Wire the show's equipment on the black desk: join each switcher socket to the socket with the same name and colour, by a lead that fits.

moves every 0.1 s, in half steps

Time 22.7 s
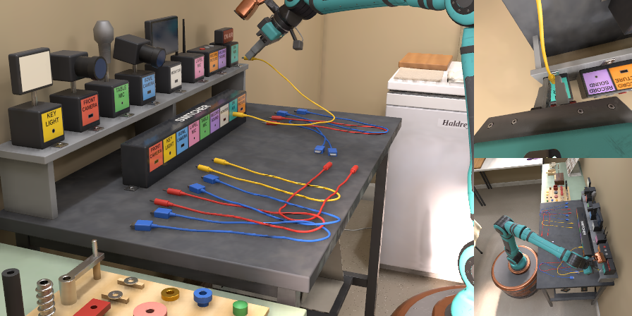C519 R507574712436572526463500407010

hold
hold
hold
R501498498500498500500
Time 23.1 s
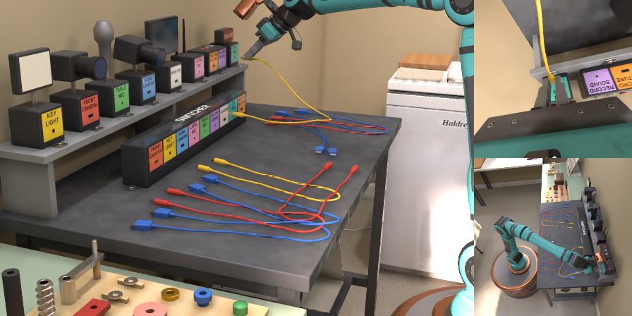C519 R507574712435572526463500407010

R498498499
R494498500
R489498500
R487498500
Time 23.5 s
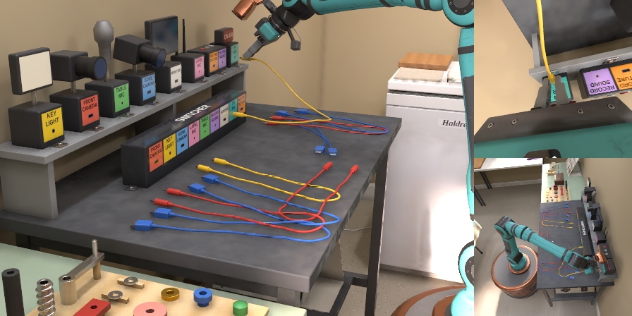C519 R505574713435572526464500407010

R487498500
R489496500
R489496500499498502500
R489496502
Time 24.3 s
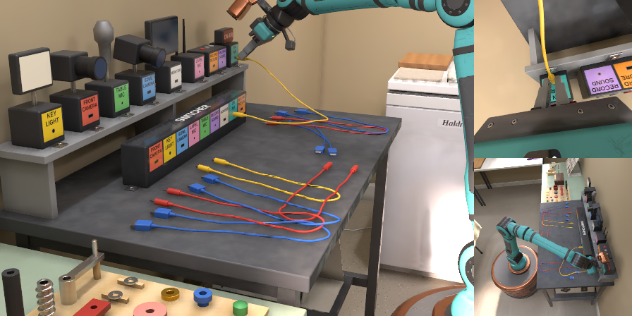C519 R502574714435572525464500407010

R491496501
R491498501
R490500503
R489500502
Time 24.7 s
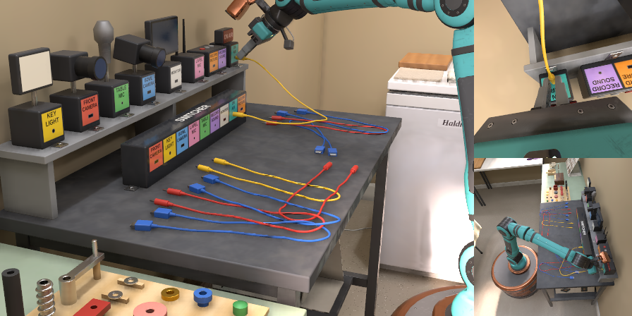C519 R501574714435572525464500407010

R489500502
R489500502
hold
hold
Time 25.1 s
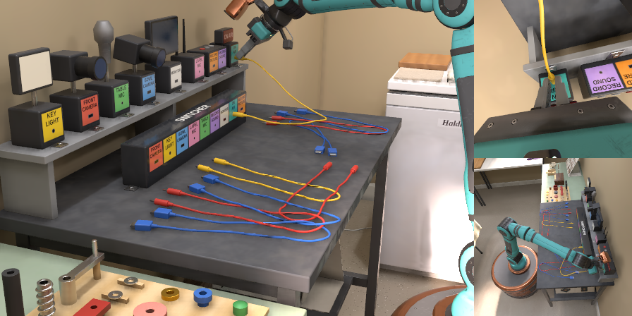C519 R500574715435572525464500407010

hold
R493500502
hold
hold
R498498499
R503498497
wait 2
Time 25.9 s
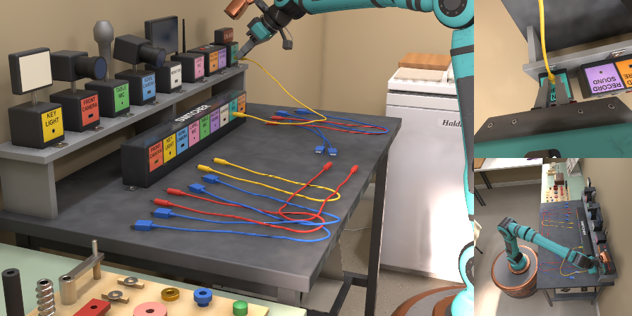C519 R500574715435572525464500407010

hold
R503498497500500500511
hold
hold
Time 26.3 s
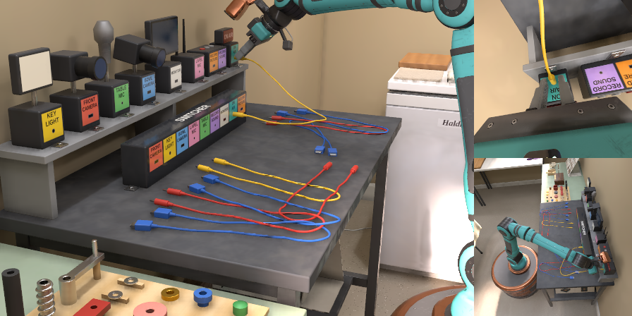C519 R500574715435572525464500407021

hold
R507486494
R516470491
R531448479
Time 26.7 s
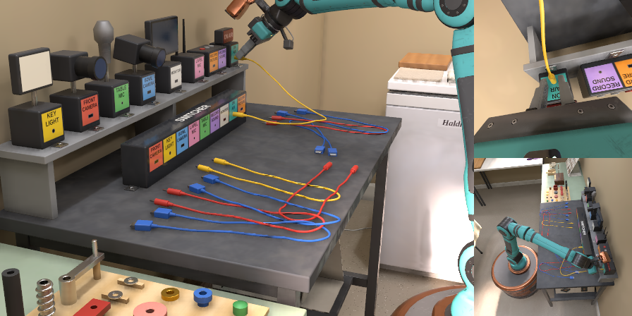C519 R501573714435572525464500407021

R547430464
R559440438500498500508
R561472409
R555516390500496500500
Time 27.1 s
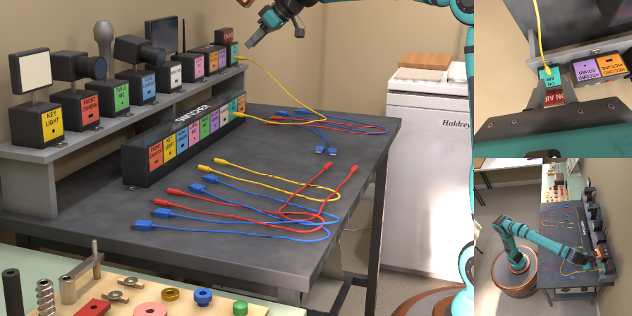C519 R509564707435572525465500406029

R547550379
R540570378
R538578378500496500500
R537582377
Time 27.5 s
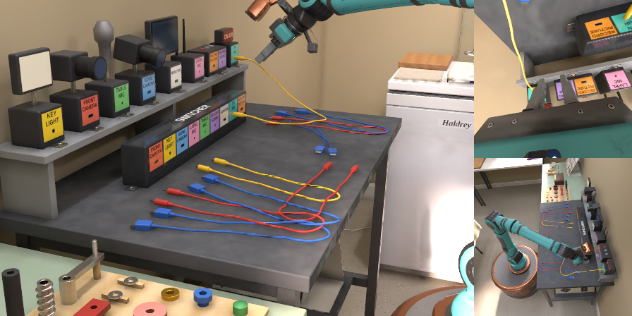C519 R516574688434571524466500406029

R537582375
R535582381499496497500
R534582391
R527580416
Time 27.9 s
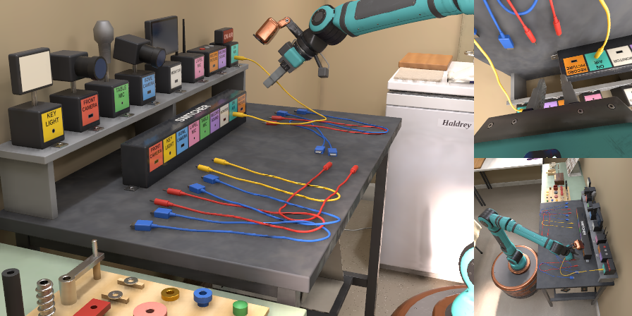C519 R521587669434572523468500405029

R518572445
R510554472
R504532489
hold
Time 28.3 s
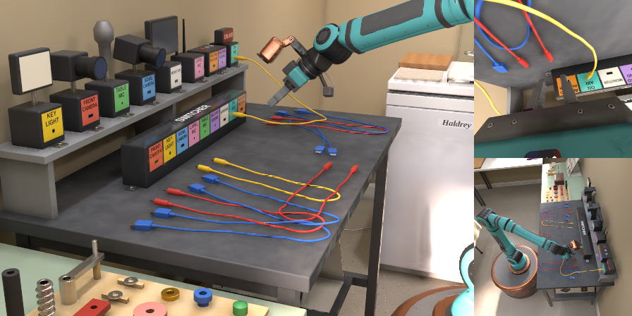C519 R523597662434572522468500405029

hold
hold
hold
R501512498500494500500
R501528498502490501500
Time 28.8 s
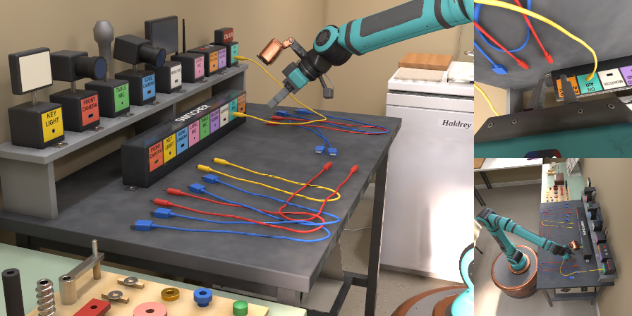C519 R523598662434572521469500405029

R500548500502486501500
R502556501501486503500
R502554501499488502500
R503546499
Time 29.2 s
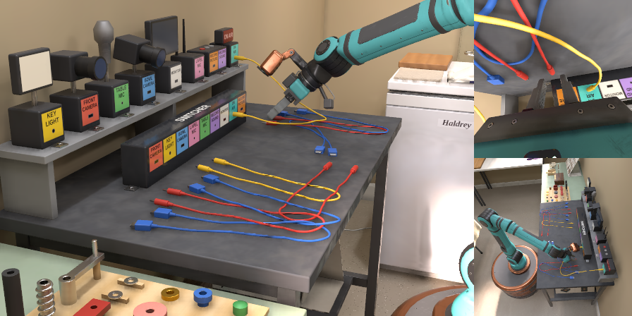C519 R523606662432572517476500403029

R501528498
R501512498
hold
R503498499501500498471
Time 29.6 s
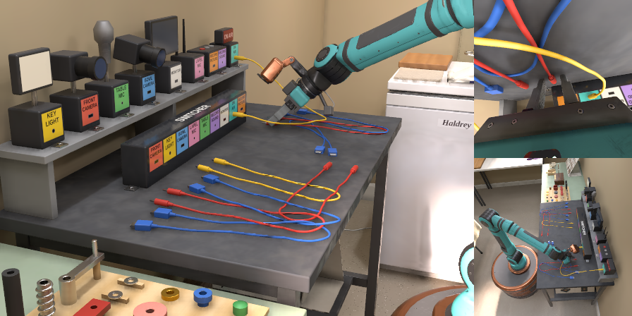C519 R523610662432572516477500403029

R501498498
hold
hold
hold
hold
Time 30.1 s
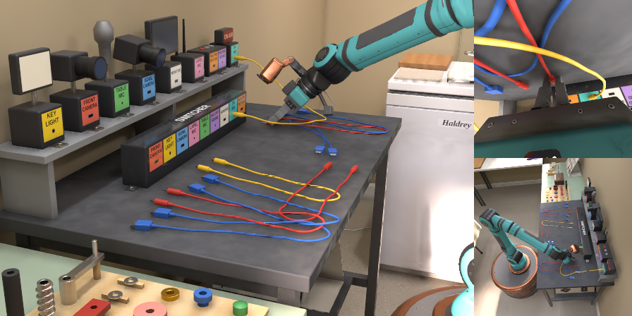C519 R523610662433572516477500403010

R503478499
R501458496
R500428489499502502500
R494410476499504502500
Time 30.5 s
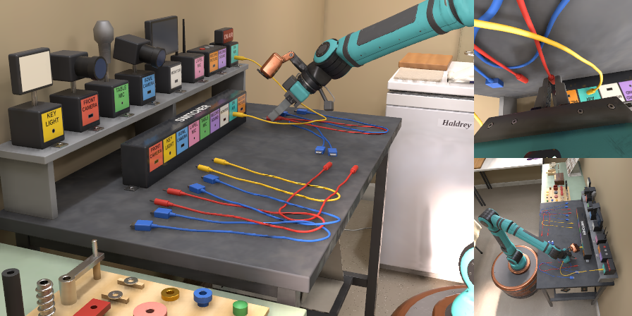C519 R523606662432572516477500403010

R481416446499506502500
R469432416502508501500
R461464392502510501500
R456490377502510501500
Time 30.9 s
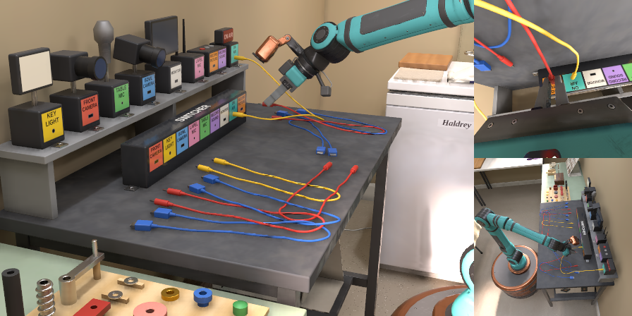C519 R519594651433572519473500404010

R453506372499510502500
R452514369499508502500
R452514369499508502500
R451516371499508502500
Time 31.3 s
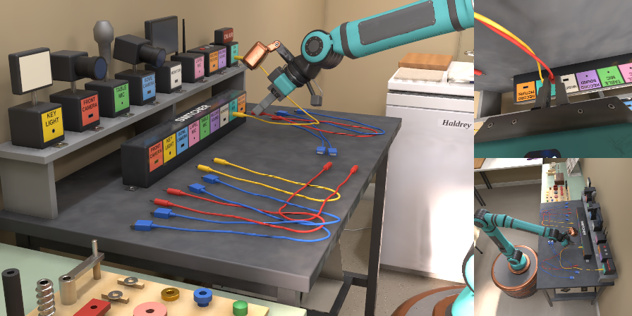C519 R511596631434572523468500405010

R444516386499508502500
R439518405499506502500
R440516444
R445512476
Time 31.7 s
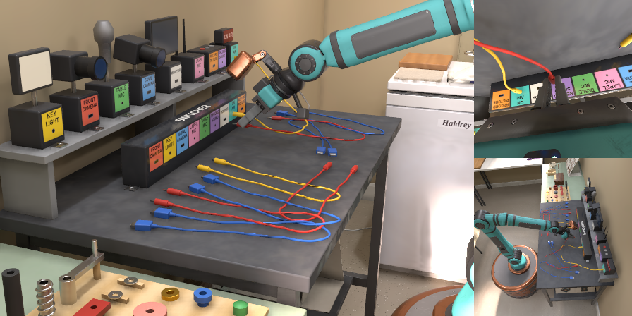C519 R501599615435571525464501407010

R463504495499502502500
hold
R496498500
R502498501500500500500
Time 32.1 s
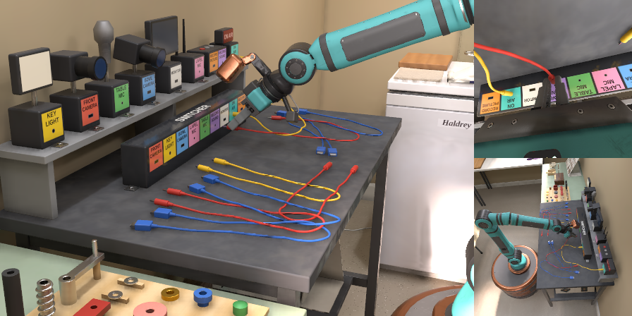C519 R497600615434571526464500407010

R502498501
hold
hold
R500498500
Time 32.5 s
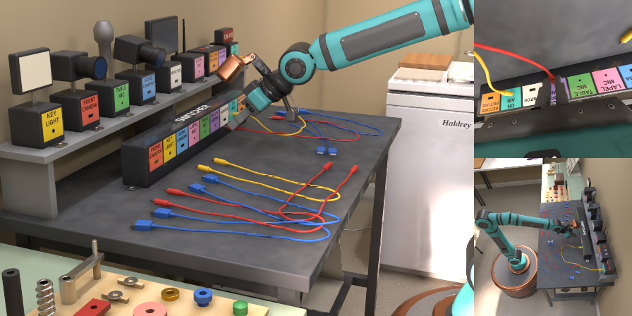C519 R497600615434571526464500407010

R497498503
R492498505
R489498507498502499500
R490498505
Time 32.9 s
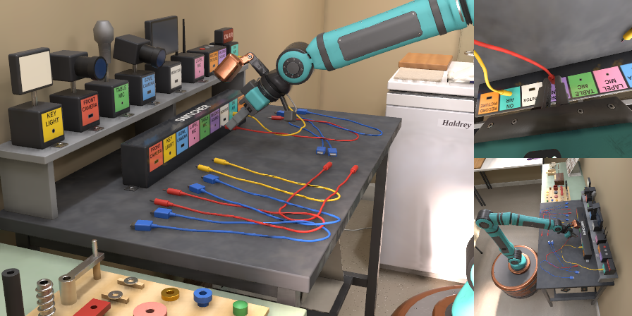C519 R495600616435571525463500407010

R490498505
R490498505
R488498504
R488498504
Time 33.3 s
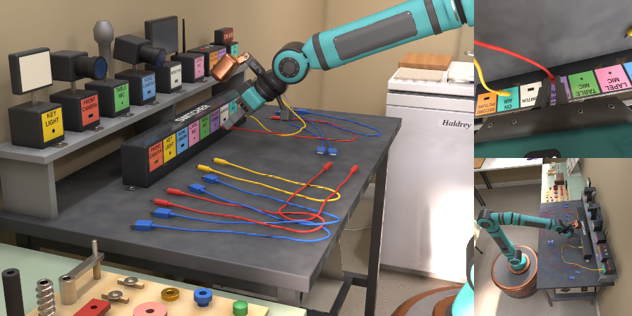C519 R493600617435572525463499407010

R488496504
R490496505
R490498505
R490498505
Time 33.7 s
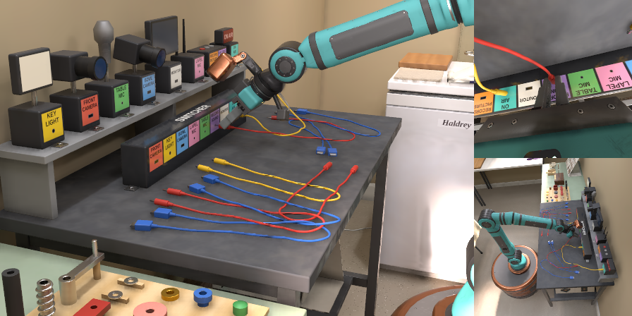C519 R491600617435572525463499407010

R490500505
R490500505
R490500505502500501500
R490500505
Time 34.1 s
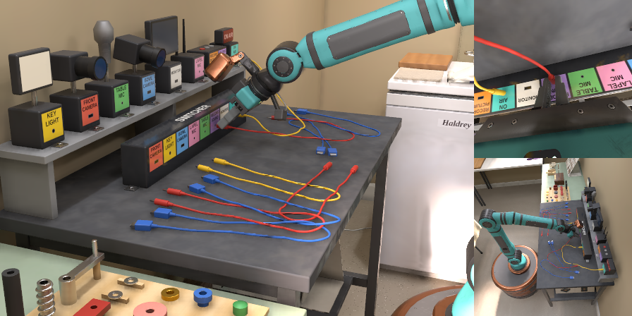C519 R490600618435572525463500407010

R492500505
R489500507
R487502506
R487502506
